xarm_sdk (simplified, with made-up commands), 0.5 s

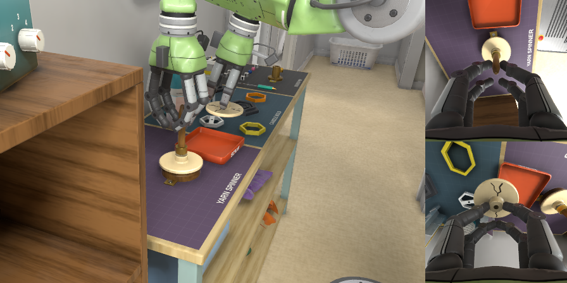R 518 -5 98, 24 9 -97, -36 93 0, 19, tips 19 -17 146, 18 18 146, -18 6 142, -18 -6 142. L 483 184 116, 0 0 -100, -100 -5 0, 10, tips 18 13 148, 18 -14 147, -18 -11 147, -18 12 146. Camera 83 694 386, 48 -76 -43, -83 -55 5
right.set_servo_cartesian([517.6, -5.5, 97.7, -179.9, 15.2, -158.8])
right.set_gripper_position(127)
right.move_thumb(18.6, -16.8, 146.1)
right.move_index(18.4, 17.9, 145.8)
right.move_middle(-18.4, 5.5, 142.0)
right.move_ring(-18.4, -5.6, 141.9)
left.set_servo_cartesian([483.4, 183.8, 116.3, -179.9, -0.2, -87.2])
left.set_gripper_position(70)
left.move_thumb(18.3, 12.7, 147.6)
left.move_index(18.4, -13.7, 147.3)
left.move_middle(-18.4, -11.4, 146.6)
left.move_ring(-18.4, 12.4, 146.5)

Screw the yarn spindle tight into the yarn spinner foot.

right.set_servo_cartesian([517.6, -5.4, 97.9, -179.9, 15.2, -158.8])
right.set_gripper_position(29)
right.move_thumb(18.4, -1.0, 139.5)
right.move_index(21.4, -6.0, 134.8)
right.move_middle(-18.4, -5.4, 136.7)
right.move_ring(-18.4, 4.9, 136.7)
left.set_servo_cartesian([481.9, 183.2, 115.8, -179.9, -0.1, -82.3])
left.set_gripper_position(0)
left.move_thumb(18.3, 6.3, 143.8)
left.move_index(18.4, -3.0, 143.3)
left.move_middle(-18.4, 0.8, 142.7)
left.move_ring(-18.4, 0.2, 142.6)
